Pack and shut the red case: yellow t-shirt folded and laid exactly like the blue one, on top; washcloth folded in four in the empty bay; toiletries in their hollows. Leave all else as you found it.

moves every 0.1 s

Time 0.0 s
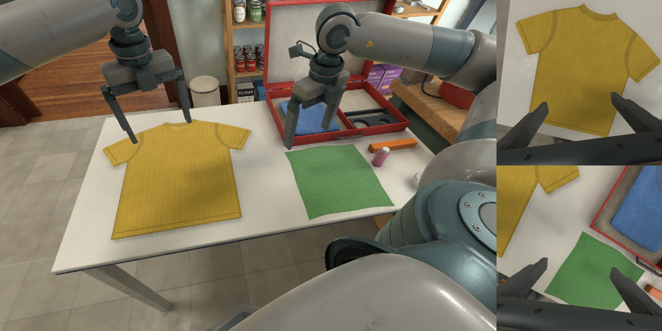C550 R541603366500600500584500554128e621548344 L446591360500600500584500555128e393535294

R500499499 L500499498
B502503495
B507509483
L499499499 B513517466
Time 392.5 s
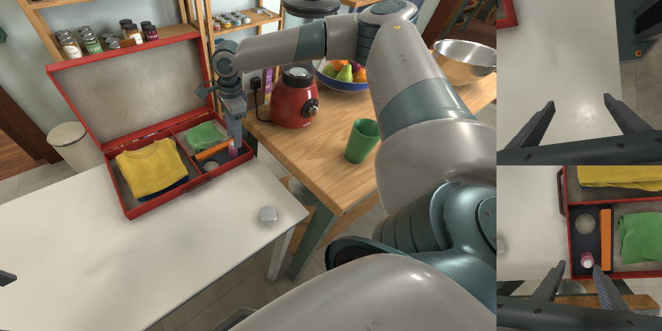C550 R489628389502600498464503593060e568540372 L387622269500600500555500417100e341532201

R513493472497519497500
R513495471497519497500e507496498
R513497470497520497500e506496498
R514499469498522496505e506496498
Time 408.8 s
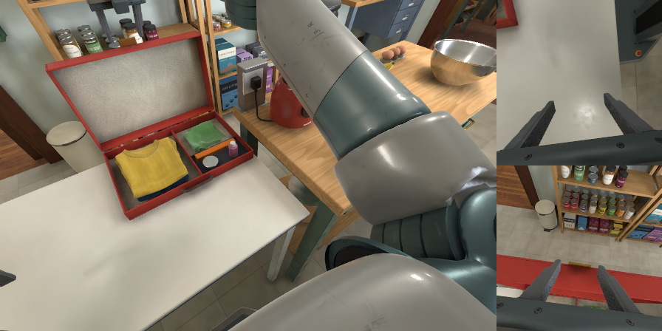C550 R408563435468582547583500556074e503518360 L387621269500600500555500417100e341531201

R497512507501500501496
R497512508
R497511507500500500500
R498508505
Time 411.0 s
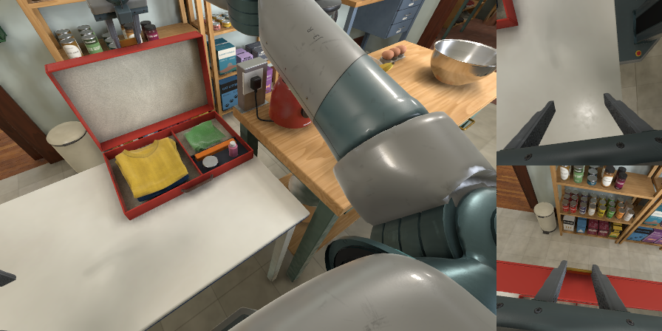C550 R408568436467581549583500555050e505520362 L387621269500600500555500417100e341531201

R517496477e527486505
R518496475501499501500
R519497474
R519497474501500501500
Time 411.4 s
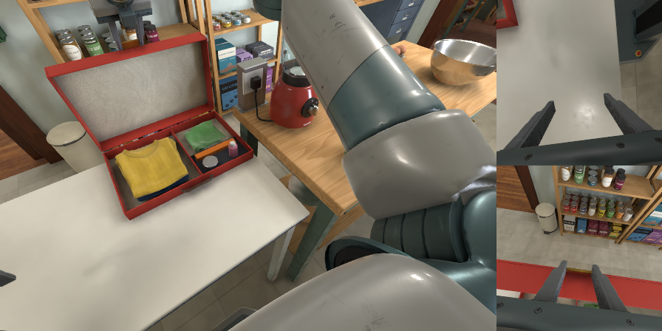C550 R412567430466579551583500556050e516515364 L387621269500600500555500417100e341531201

R519498474
R519499474501500500500
R519500474501500500500
R518500474501500501500e520491501
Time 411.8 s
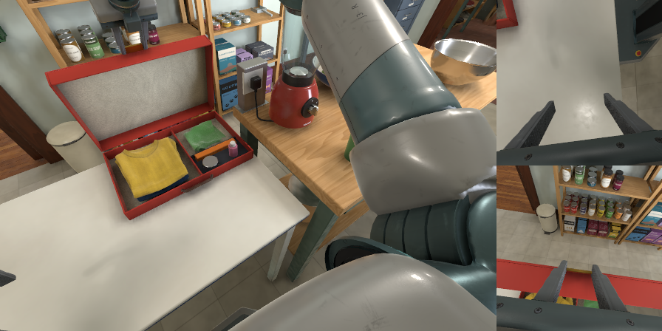C550 R418566421465577553583500556050e525511365 L387621269500600500555500417100e341531201

R518501474
R518502474501500500500
R518503474
R518503474501500501500
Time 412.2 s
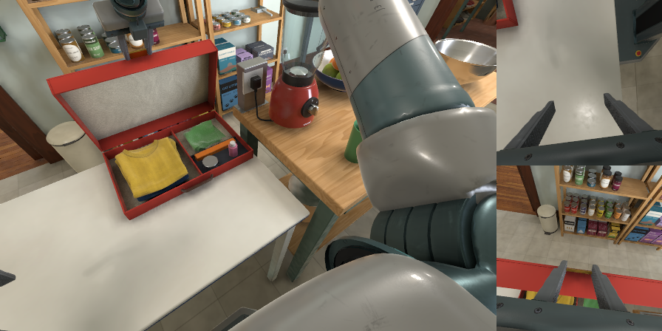C550 R423567413464576554583500556050e532508365 L387621269500600500555500417100e341531201

R518504475
R517504476501500501500
R514504479
R512503482e507497500
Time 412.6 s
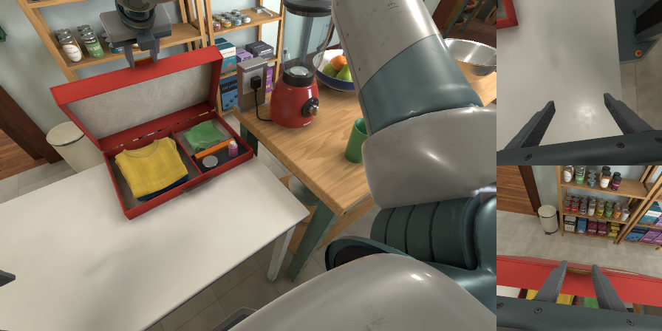C550 R428569406463574556583500556050e538508366 L387621269500600500555500417100e341531201

hold
R505500493
R503499496500500500500
hold
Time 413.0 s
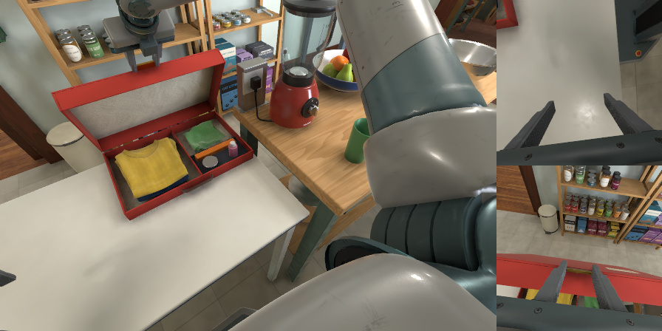C550 R430570403463574556583500556050e539507366 L387621269500600500555500417100e341531201

hold
hold
R504499494
R507501490500500500500
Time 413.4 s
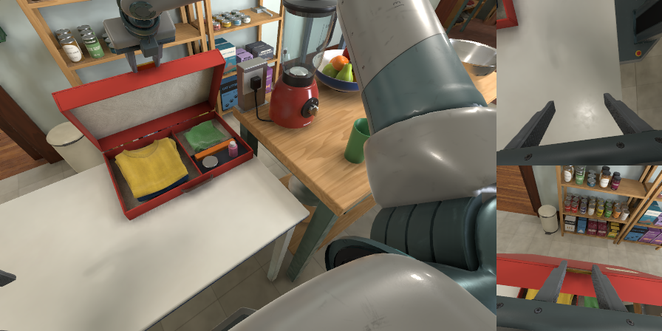C550 R430570403462574556583500556050e540507366 L387621269500600500555500417100e341531201

R511504484
R513505481501500500500
R515507478501500501500
R516509477
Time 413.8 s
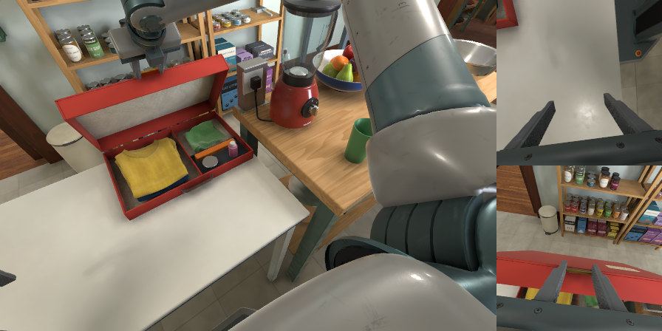C550 R433573397462572557583500556050e543508366 L387621269500600500555500417100e341531201

R516510476501500501500e508501501
R516511476501500501500
R516512476501500501500
R516512476501500501500
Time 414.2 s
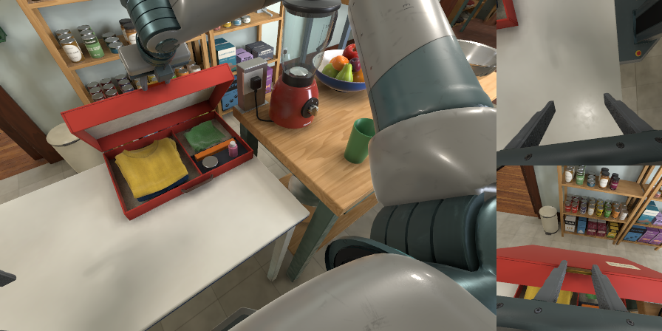C550 R437576391461571559583500556050e546509366 L387621269500600500555500417100e341531201

R516513476
R516514476501500501500
R516515476e502506502
R515515477501500501500
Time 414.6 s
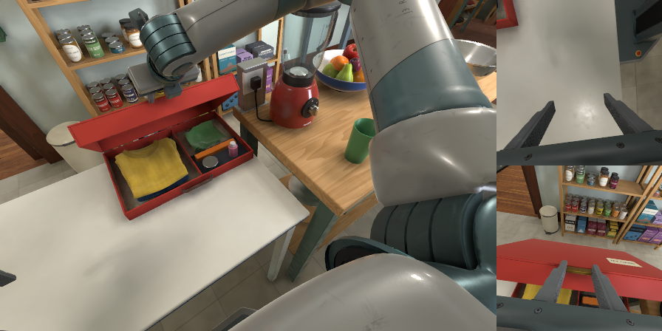C550 R442582384460569560583500556050e548511367 L387621269500600500555500417100e341531201

R514516478501500501500
R514517478501500501500
R514518478501500501500
R514519479501500501500
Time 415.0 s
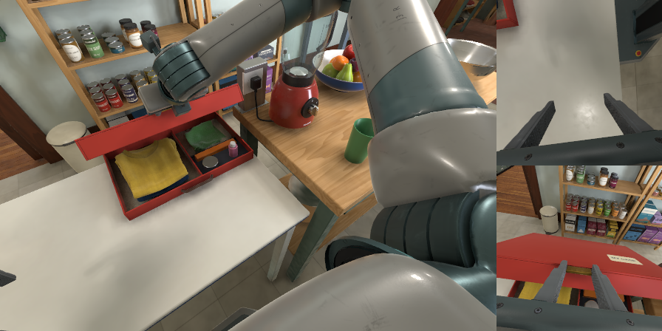C550 R446588378459567561583500556050e548514368 L387621269500600500555500417100e341531201

R513519479501500501500
R513520480501500501500e494513504
R513521480501500501500e494513504
R512521481501500501500
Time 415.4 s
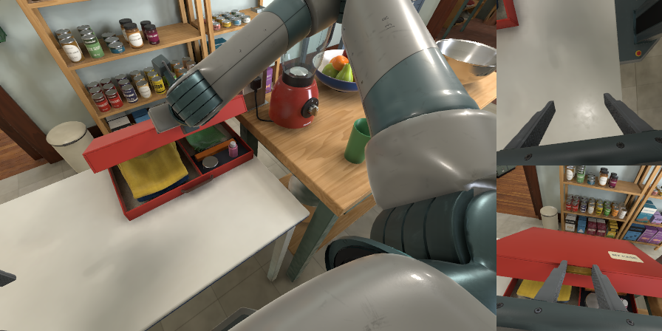C550 R449594373458565563583500556050e546518370 L387621269500600500555500417100e341531201

R512522481501500501500
R512522482501500501500
R511523482501500501500
R511524483501500501500
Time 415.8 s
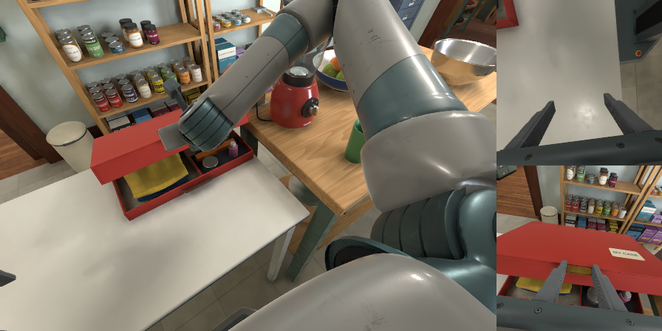C550 R453602368457563564583500556050e544525371 L387621269500600500555500417100e341531201

R510525484501500501500e489522504
R510525485501500501500
R509525486501500501500
R509524487
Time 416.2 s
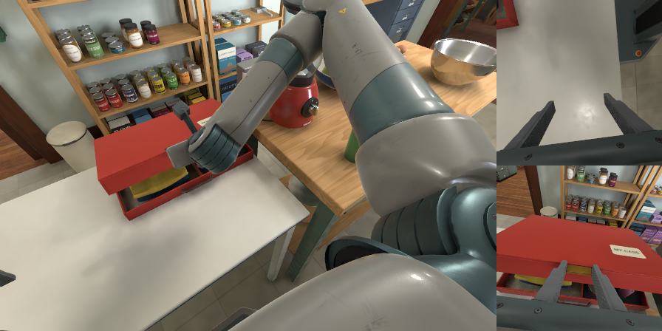C550 R455610364456561566583500556050e541532373 L387621269500600500555500417100e341531201

R508522488501500500500
R507521489e491519502
R506519490500500500500e492518501
R506517491500500500500e494516501
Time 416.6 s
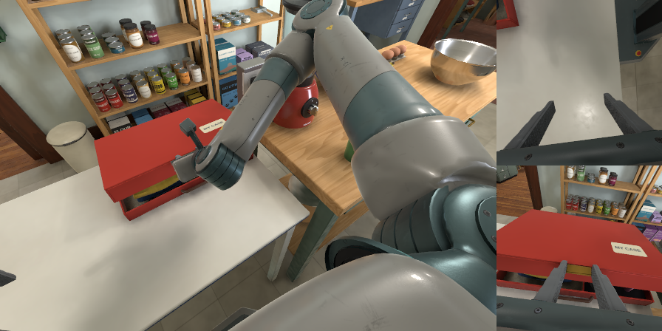C550 R457617362455560567583500556050e538539374 L387621269500600500555500417100e341531201

R505515491500500500500e493515500
R505513492500500500500
R504509493
R503505495
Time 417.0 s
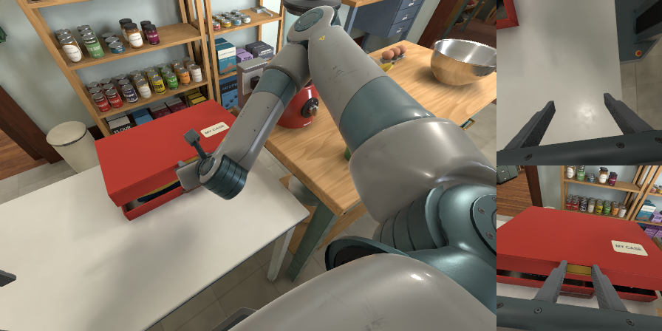C550 R458621361455558567583500555050e536544374 L387621269500600500555500417100e341531201

hold
hold
hold
R503503496
R503507496
